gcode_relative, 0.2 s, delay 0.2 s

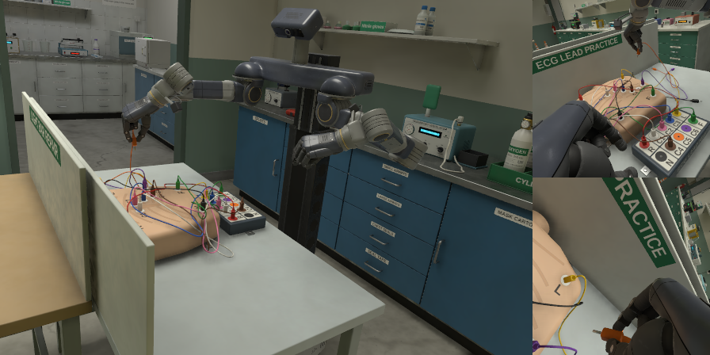R 650 -150 249, -13 -35 -93, 94 -35 0, 2, tips 16 35 124, 17 58 126, 6 45 63, -10 44 56, -22 42 50. L 416 325 258, -18 -50 -85, -75 63 -21, 11, tips 15 -28 125, 15 -65 126, 7 -43 74, -10 -41 66, -21 -39 60. Base. Camera 1359 940 590, -74 -58 -33, -64 76 10

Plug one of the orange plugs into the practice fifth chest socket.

T1 G91 G1 X-3.6 Y19.8 Z-37.8 A-8.6 B1.6 C8.0 S0.0
T2 G91 G1 X0.0 Y0.0 Z0.0 A0.0 B0.0 C0.0 S11.2
